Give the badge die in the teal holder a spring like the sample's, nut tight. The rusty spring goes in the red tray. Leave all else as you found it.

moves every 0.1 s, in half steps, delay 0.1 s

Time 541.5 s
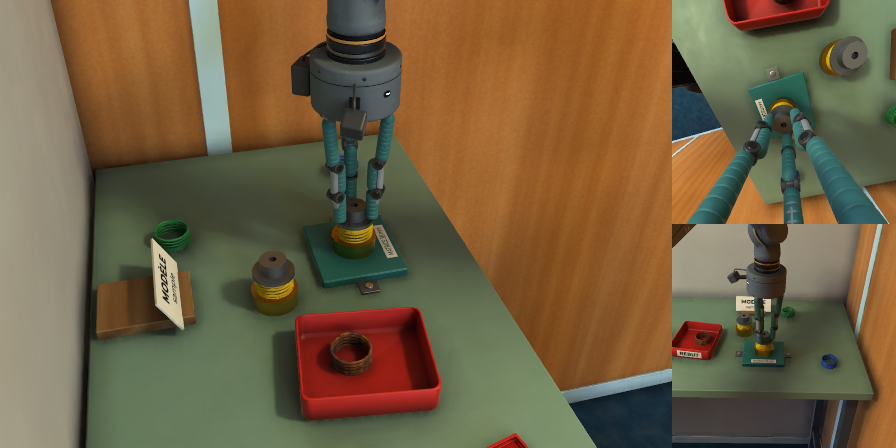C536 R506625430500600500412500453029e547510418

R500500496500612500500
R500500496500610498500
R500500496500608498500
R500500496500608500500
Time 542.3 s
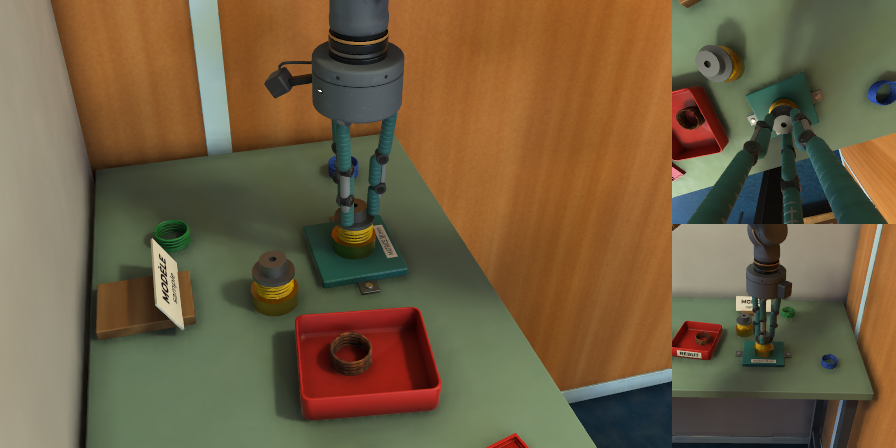C536 R506625430499600500460500592029e547511414

R498500498500608498500
R498500498500586500500
R500500498500558500500
R500500498500530500500
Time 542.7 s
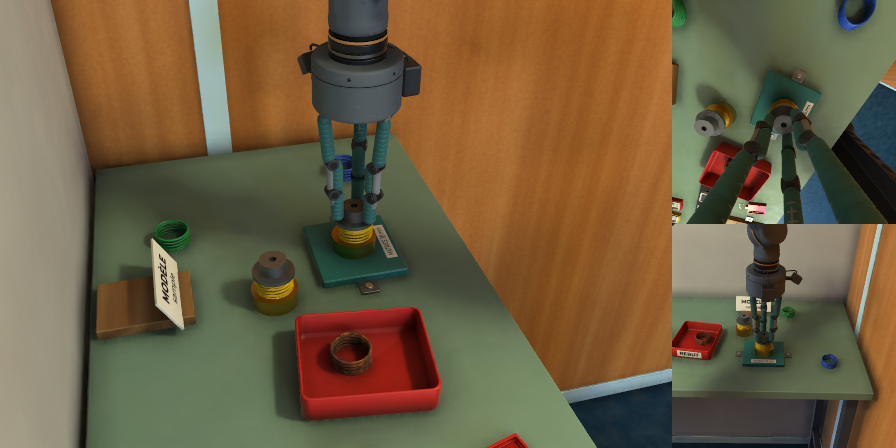C536 R506625430500600500529500596030e547512412

R500500498500510500500
hold
hold
R500500498500484500510
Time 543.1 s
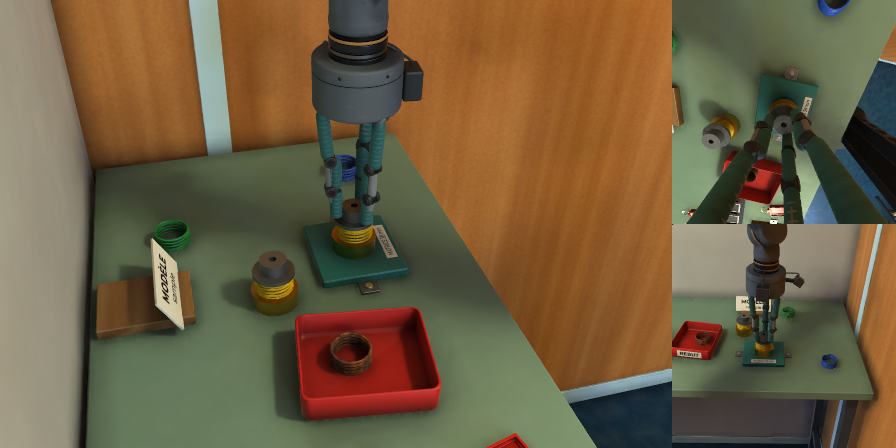C536 R506625430500600500537500593029e547512412

R500500498500466500500
R500500500500444500500
R498500502500424500500e499492512
R500500502500408500500
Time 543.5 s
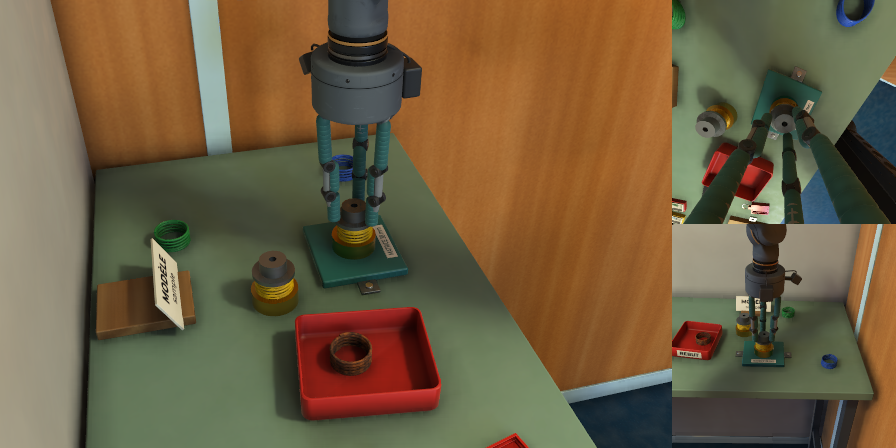C536 R506625430500600500506500600040e546511413

R500500502500398500500
R500500500498394500500
R500500498498394500500
R500500502500392502500
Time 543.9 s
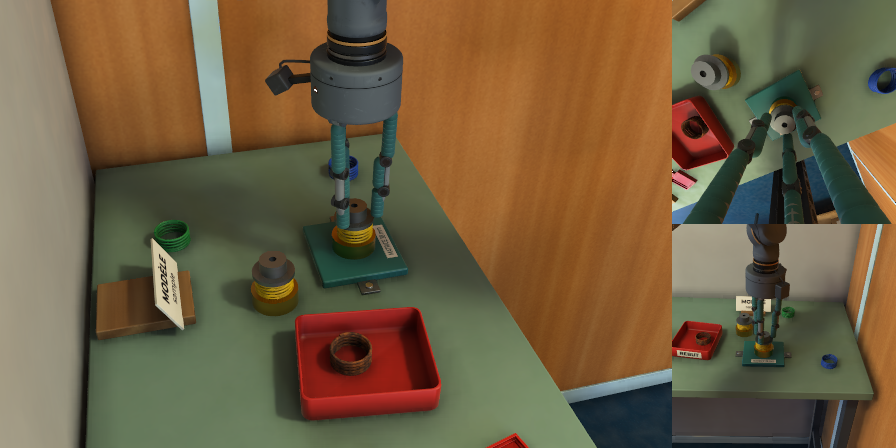C536 R506625430500600500436500577040e546511415

R500500502500394502500
R500500500498394500500
R500500500498392500500
R500500500500392500500
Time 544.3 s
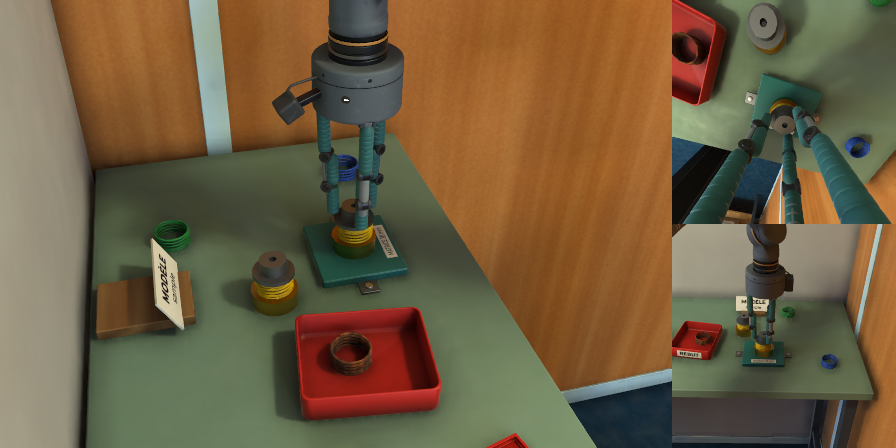C536 R506625430500600500400500507040e546510417

R500500500500392500500
R500500500500394500500
R500500500498392500500
R500500500498394500500
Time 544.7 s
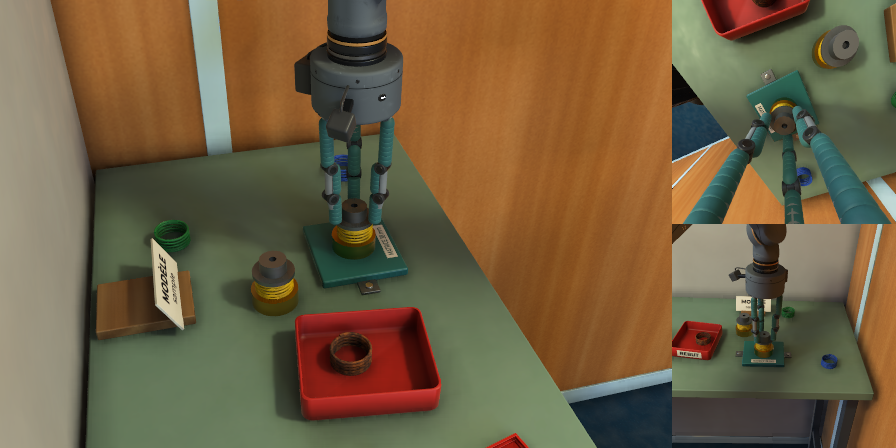C536 R506625430500600500426500433040e547510418

R500500502500394500500
R500500500500394500500
R500500500500394500500
R500500500500392500500
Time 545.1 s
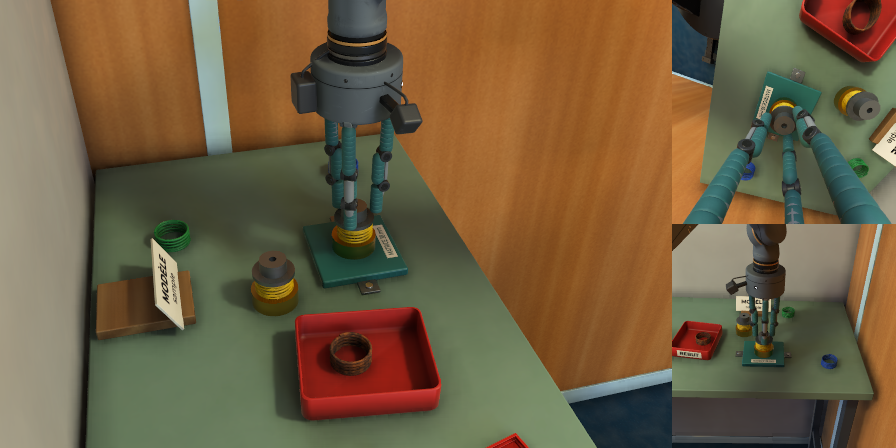C536 R506625430500600500497500400040e547510419

R500500500500392500500
R500500500498392500500
R500500500498394498500
R500500500500394500500
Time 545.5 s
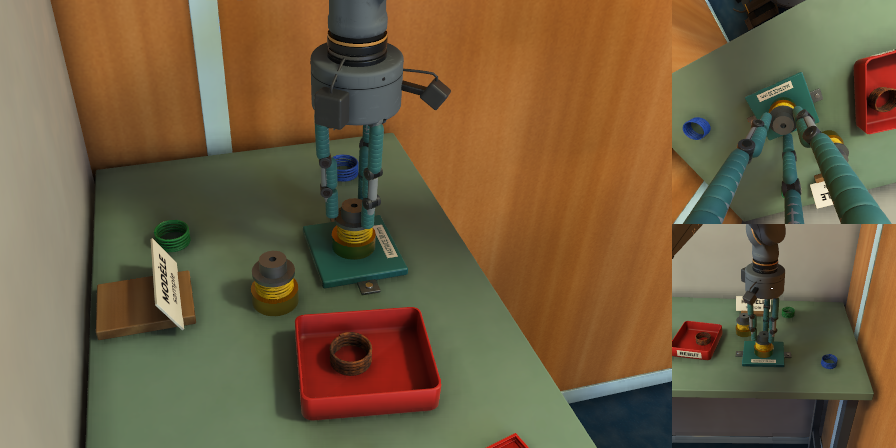C536 R506625430500600500570500429040e548511420

R500500500500392500500
R500500500500394500500
R500500500500398500500
R500500500500416500500
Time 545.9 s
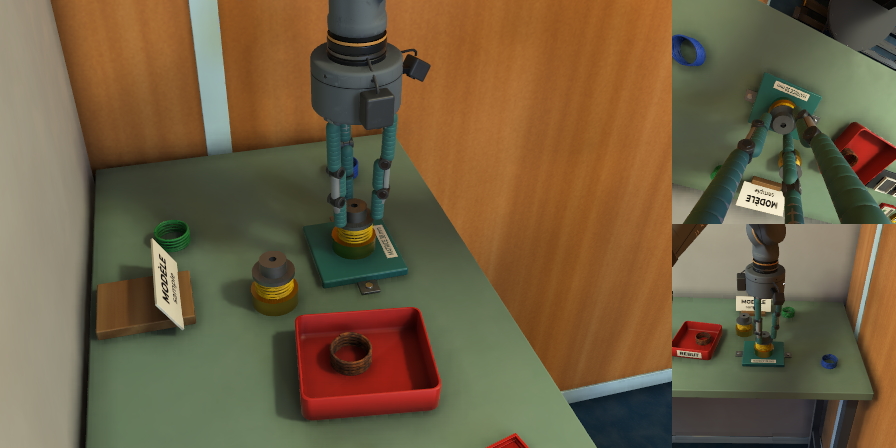C536 R506625430500600500600500500040e549511421

R500500500500442500500
R500500500500470500500
hold
hold
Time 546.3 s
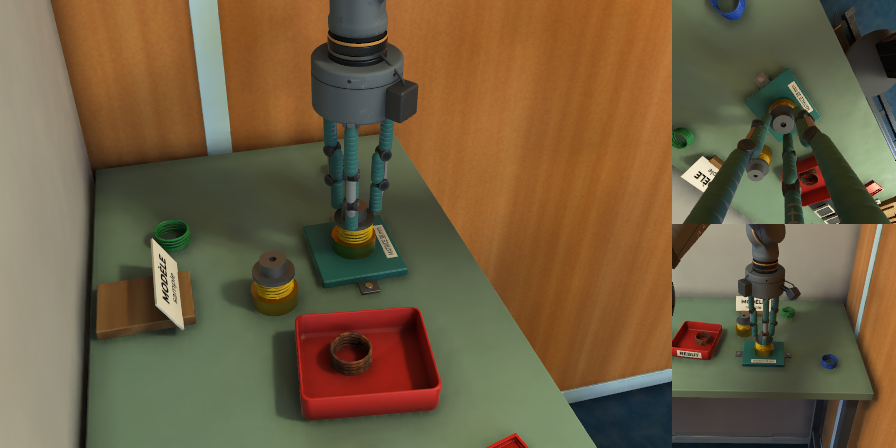C536 R506625430500600501593500536040e549511421

R500500500500516500477
R500500500500532500500
R500500500500556500500
R500500500500576500500
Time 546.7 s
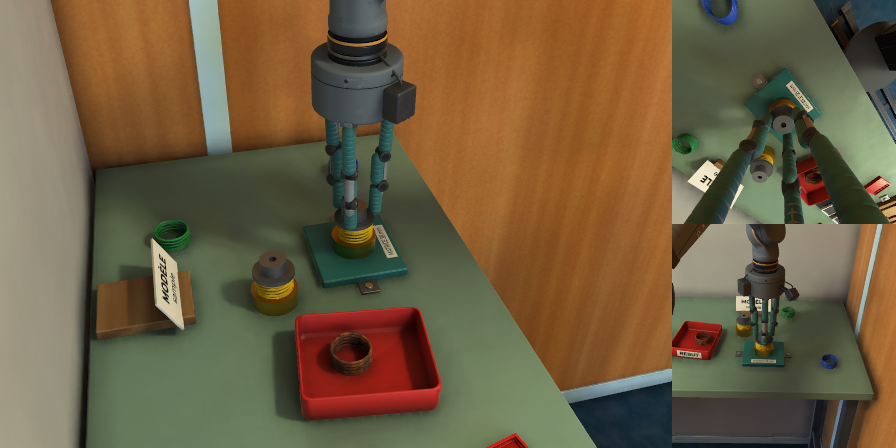C536 R505625430500600501598500520031e549511421

R502500498500592500500
R502500498500600500500
R502500498500604500500
R502500498500606500500e500502502
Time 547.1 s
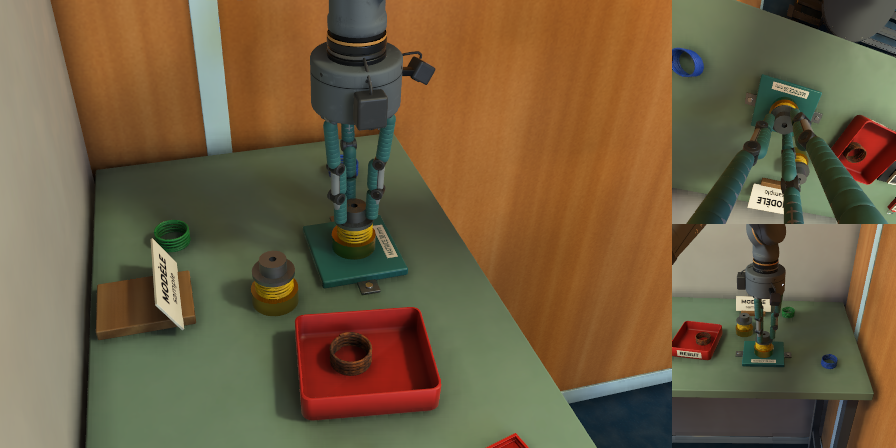C536 R506625430500600501588501452029e548511420

R502500498500606500500
R502500498500606500500
R502500498500606500500
R500500498500606500500
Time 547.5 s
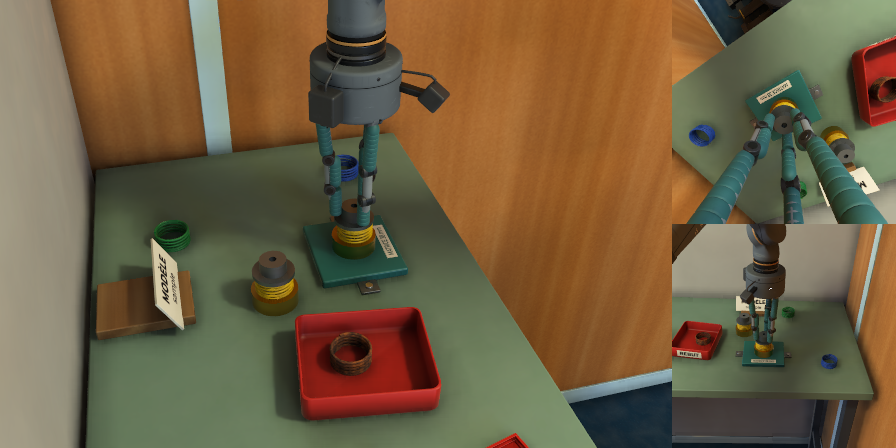C536 R506625430500600501528501404029e548511420

R500500498500606500500
R500500498500606500500
R500500498500606500500
R500500498500606500500
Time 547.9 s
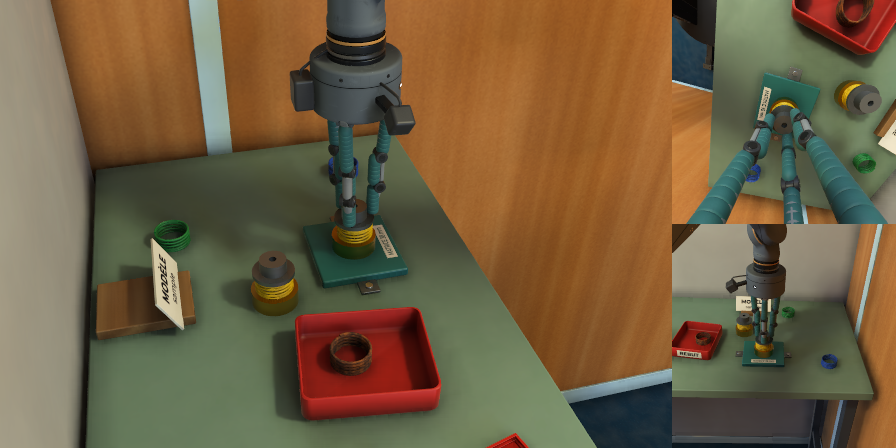C536 R506625430500600500451500413029e547511419

R500500498500606500500
R500500498500606500500
R500500498500606500500
R500500498500608500500
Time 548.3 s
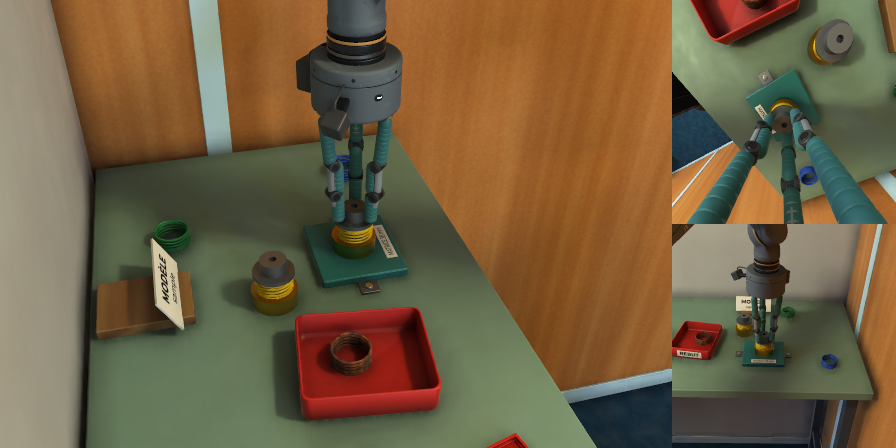C536 R506625430500600500403500474029e546510418

R500500498500606500500
R500500498500606500500
R500500498500606500500
R500500498502608500500
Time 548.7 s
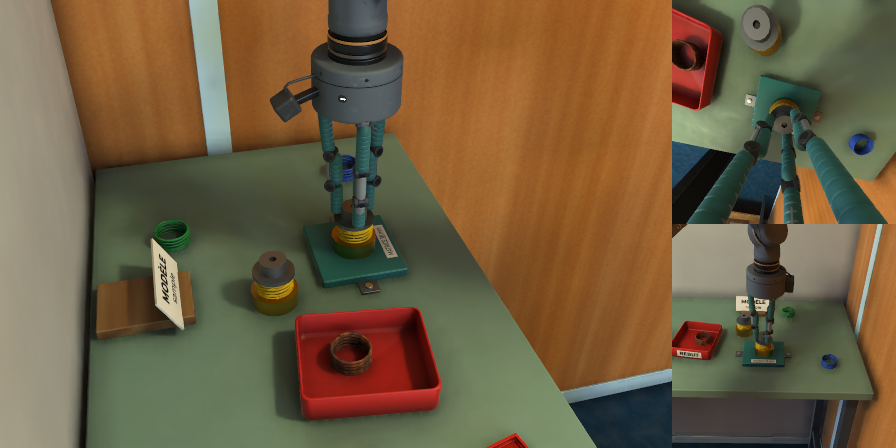C536 R506625430500600499413500550030e546510416

R500500500500610498500
R500500500500606498500
R502500498500588500500
R500500496500562502500
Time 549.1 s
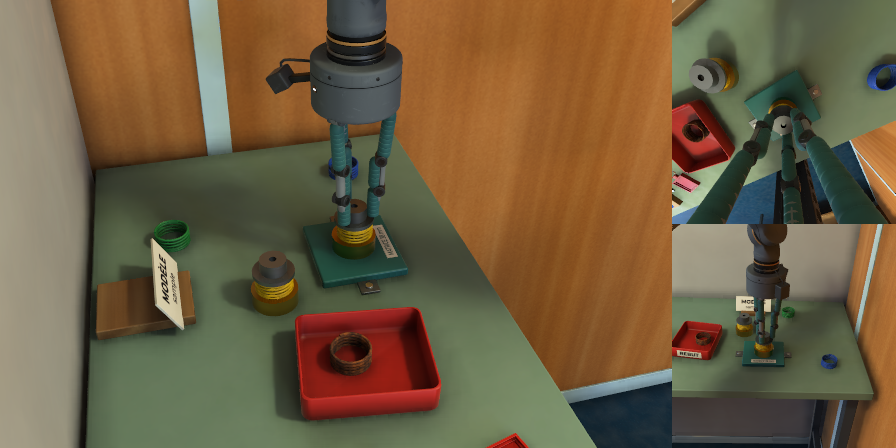C536 R506625431500600501471500596031e546511414

R500500498500534500500
R500500500
hold
hold
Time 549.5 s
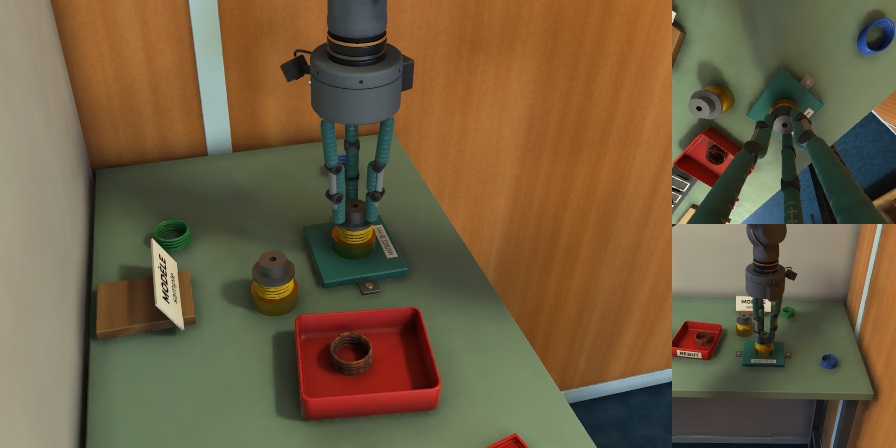C536 R506625430500600500491500600030e546511413

R502500500500512500500
R502500500500524500500
R502500500500532500500
R502500500500532500500
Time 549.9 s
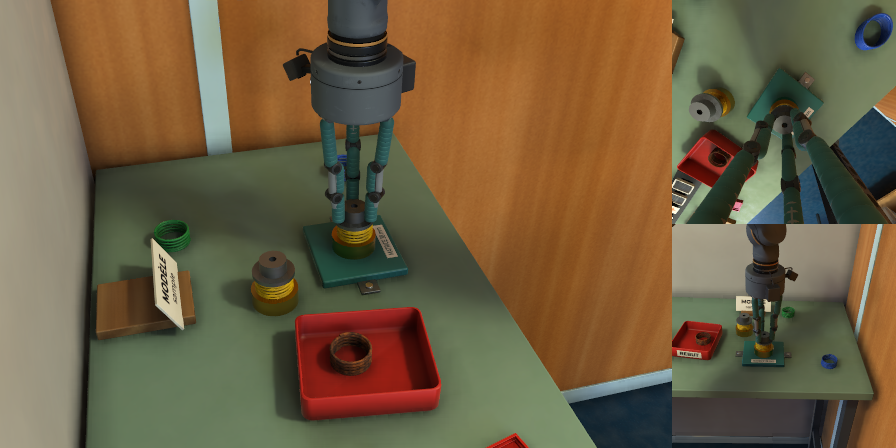C536 R506625430499600500501500600030e546511413

R502500498500524500500
R502500498500518498500
R502500498498514498500
hold
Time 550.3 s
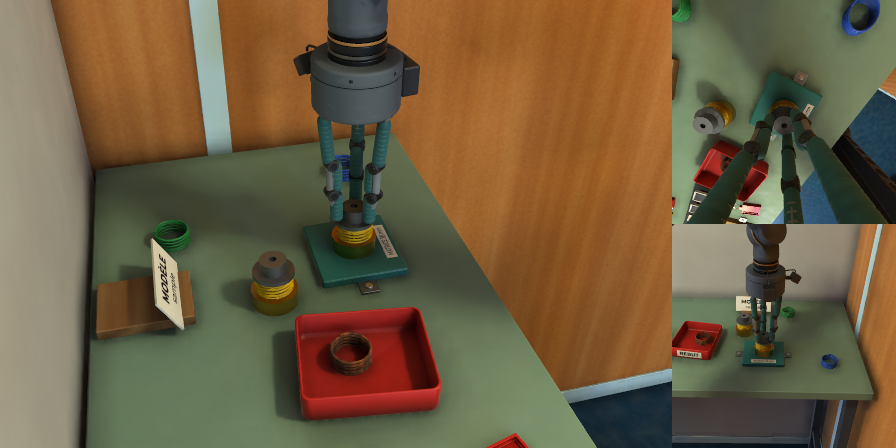C536 R506625430500600501515499599030e546512413

hold
R502498496500504500540
hold
hold
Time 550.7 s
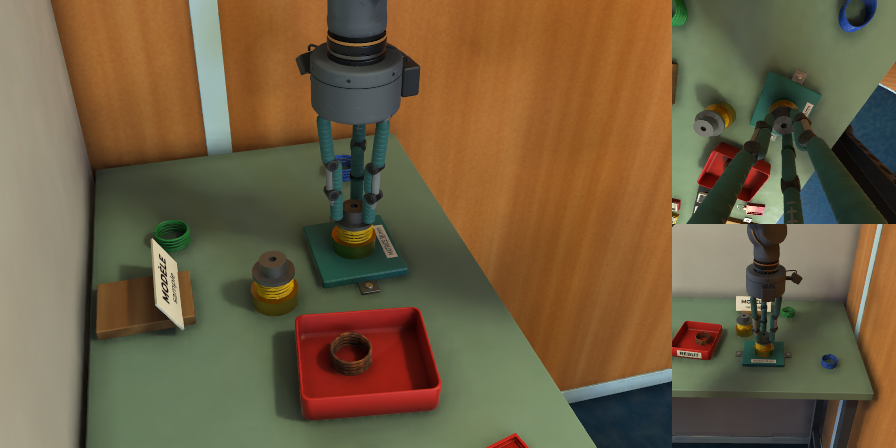C536 R506625430500600500517500599032e546512413

R502494502
R498480502
R498466500500496500500
R504448494504478502500
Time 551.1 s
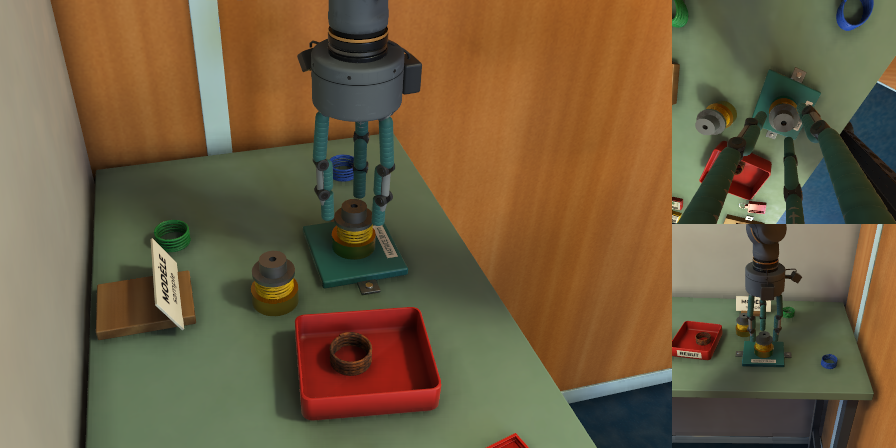C536 R506622430500600500518500598065e548509412

R507440490508460505500
R511452485512442507500
R513470483516430505500
R513480481520424503500
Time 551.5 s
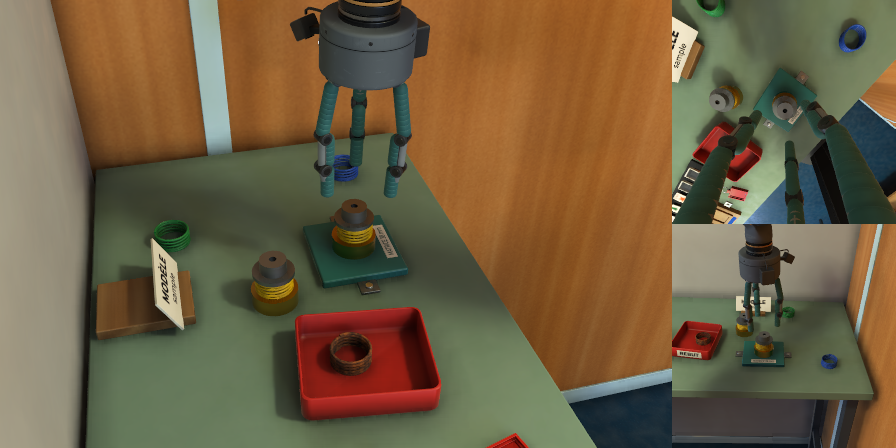C536 R508611428494600507484492598070e554498406

R513482481522424501500
R515480483522426499500
R515480483524426496500e522470471
R513480483526428494500
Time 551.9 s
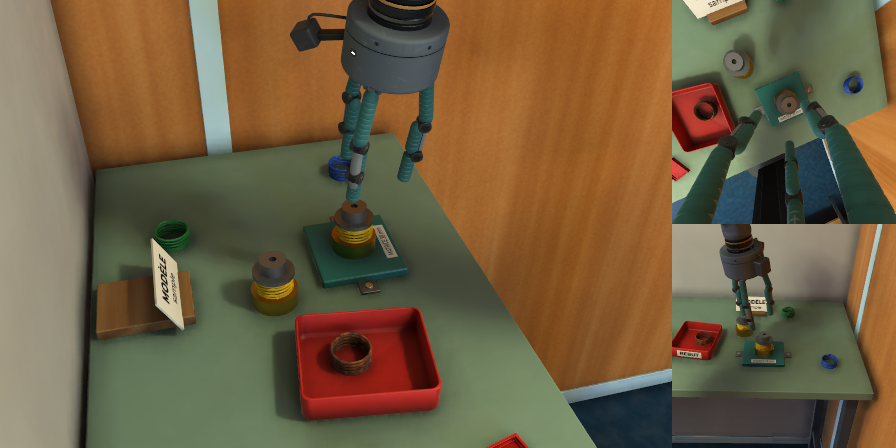C536 R510607424486597518434478572070e559491398

R513482483528430492500
R513480481529430490500
R513480479529430490500
R513480481531430488500
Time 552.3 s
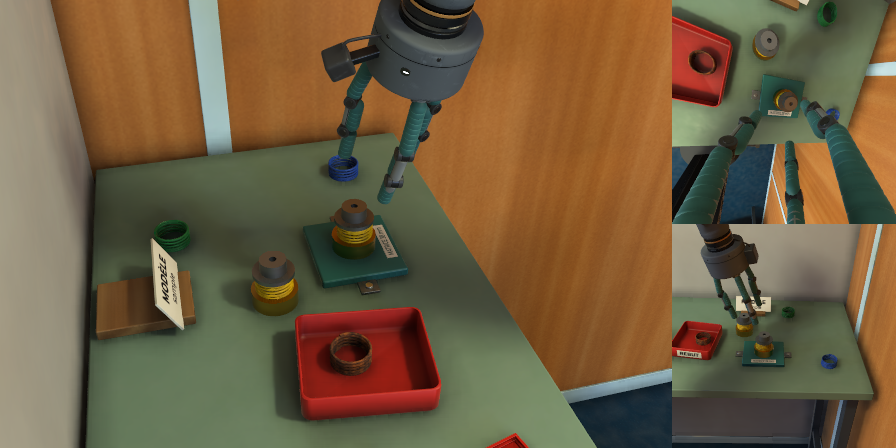C536 R513603420479593529406472521070e564486389

R515480483533432486500
R513480483535434484500
R513480483537434482500
R511480483535440480500
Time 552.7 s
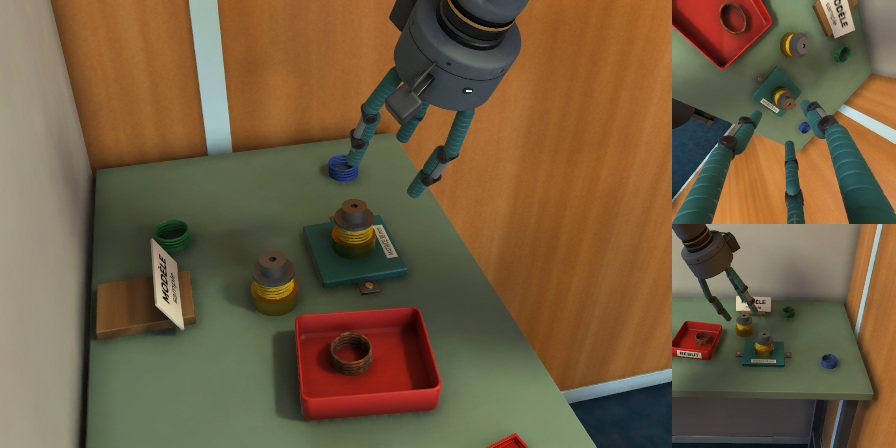C536 R516598416471588538407485466070e570484380

R509484485531450482500
R507490492523464486500
R504494496516478493500
R502498498
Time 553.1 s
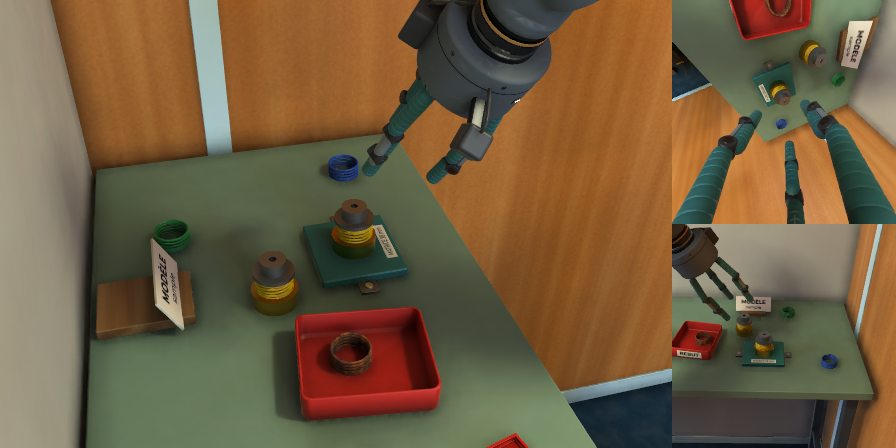C536 R518595413467583545423505436070e572483375

R502500500502498498500
hold
hold
hold
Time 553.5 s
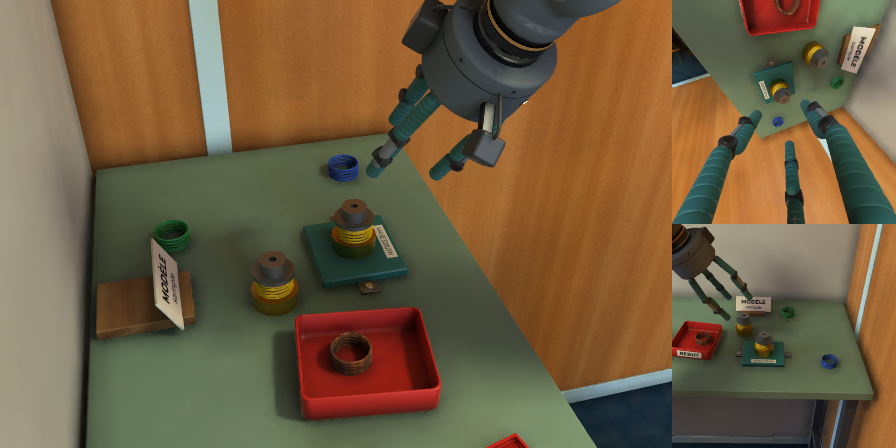C536 R518595413467582546425507434070e572483375

hold
hold
hold
hold
